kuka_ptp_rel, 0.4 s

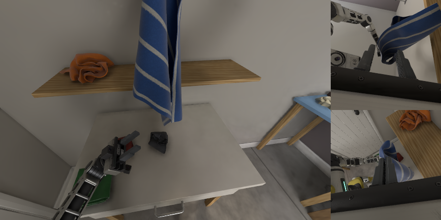R joints 138 36 -89 69 -34 86 -18, 419 -85 1466, 15 73 -66, 95 -28 -10, 2. L joints 0 15 -18 91 145 -76 73, 356 50 1028, 6 -79 61, 100 8 1, 44. Torso joints 474. Base. Head -9 41. Camera 123 -13 1355, 74 -11 -66, -15 -99 0

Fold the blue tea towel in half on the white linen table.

R: GRIP(0.1)
